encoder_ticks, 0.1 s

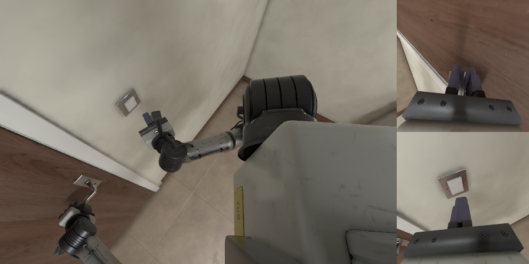R joints -14 18 -19 137 -63 -86 62, 357 -334 1215, 61 -77 -17, -78 -62 0, 0. L joints 29 -1 -36 64 16 -42 92, 628 -34 1012, 61 -40 -68, 60 -33 73, 16. Torso joints 620. Base. Camera 165 -60 1746, 3 -41 -91, -100 -7 0
1889,2254,1836,3611,1327,1065,2748,0,2379,2031,1636,2780,2231,1568,3099,16,620,0,0,2048

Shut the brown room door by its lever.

1925,2275,1880,3562,1388,1091,2758,0,2365,2043,1637,2812,2224,1551,3103,56,620,0,0,2048
